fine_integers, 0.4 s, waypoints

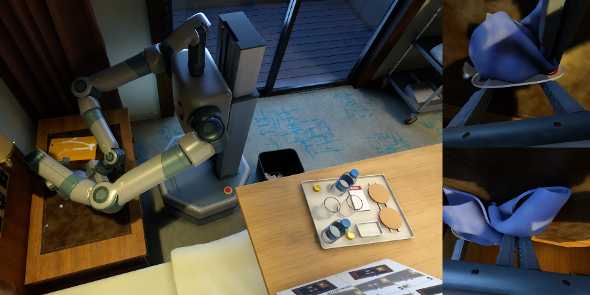R 647 90 527, 81 15 -57, -18 98 0, 6. L 704 43 518, 0 0 -100, -26 97 0, 90. Base. Camera 345 797 1769, -28 -49 -83, -92 37 9
64720,9014,52685,-2014,21709,1006,606,70443,4276,51785,4125,-31107,20,8988,0,0,0

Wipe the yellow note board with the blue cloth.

66089,4781,52053,-1957,21770,1119,100,70291,4119,51736,4248,-31049,56,9006,6,5,-5
